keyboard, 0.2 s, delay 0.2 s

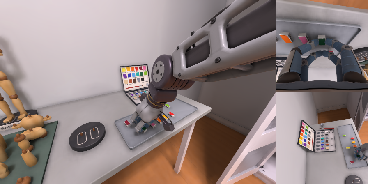R 12 274 297, -27 90 33, -77 1 -63, 13, tips 18 -15 146, 18 15 146, -18 6 142, -18 -5 142. Base. Head 18 24. Camera 303, 0 40 92, 100 0 0

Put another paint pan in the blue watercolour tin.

> d7 r12 w32 e1 x13 thumb 0 -5 2 index 0 7 3 middle 0 7 3 ring 0 -7 3
